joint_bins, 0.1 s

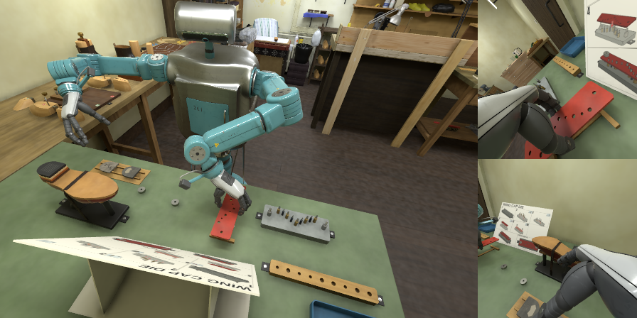R joints 89 80 -64 117 100 -55 42, 492 -264 1045, -5 57 -82, 100 9 0, 96, tips 15 -12 123, 21 106 124, 4 106 125. L joints 115 22 -115 83 85 -103 146, 564 233 918, 1 0 -100, 0 -100 0, 54, tips 15 -12 125, 24 -81 126, 6 -81 126. Torso joints 234. Base. Camera 953 332 1478, -73 -16 -66, -26 97 6

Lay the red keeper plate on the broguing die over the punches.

128 128 128 128 128 128 128 255 128 128 128 128 128 128 128 128 128 132 134 128 136 125 130 119 103 128 128 128 128 128 128 128 128 128 128 128 128 128
